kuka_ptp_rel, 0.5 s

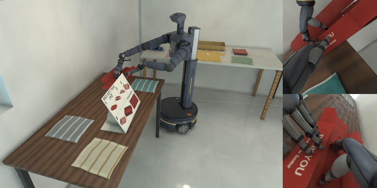R joints 75 -2 -79 24 98 -49 -41, 718 27 796, 3 2 -100, 55 84 3, 96, tips 13 -10 123, 21 104 125, 4 104 126, -12 106 121, -28 104 102. L joints 68 42 -85 99 50 -47 35, 579 105 791, 6 -3 -100, -84 54 -7, 31, tips 56 -104 74, 26 -141 101, 4 -160 93, -18 -144 97, -40 -121 88. Torso joints 615. Base. Camera 920 1997 1703, -19 -85 -50, -97 23 -1

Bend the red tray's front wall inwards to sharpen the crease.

R: PTP_REL {A1 0.00, A2 0.10, A3 -0.07, A4 0.24, A5 -0.06, A6 0.02, A7 0.18}
R: SET_thumb({thumb_x 2.1, thumb_y -1.8, thumb_z -0.8})
R: SET_middle({middle_x 0.0, middle_y 2.7, middle_z -0.7})
L: GRIP(15.7)
L: SET_middle({middle_x -0.5, middle_y 8.6, middle_z 8.4})
